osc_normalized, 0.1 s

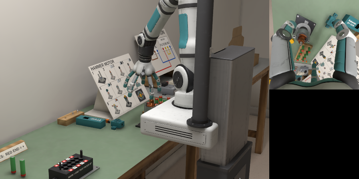R 408 -214 1039, 16 -10 -98, 88 -44 18, 155, tips 0 -84 147, 83 -27 147, 51 70 147, -51 70 147, -83 -27 147. Base. Camera -582 1463 1594, 50 -82 -27, -85 -52 0

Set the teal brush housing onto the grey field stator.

[0.051, 0.050, -0.035, -0.002, 0.038, 0.141, -0.76, 0.000, 0.010, -0.002, -0.021, 0.007, -0.002, -0.012, -0.018, -0.002, 0.012, -0.019, -0.005, 0.022, 0.004, -0.002, 0.000, 0.000, 0.000]
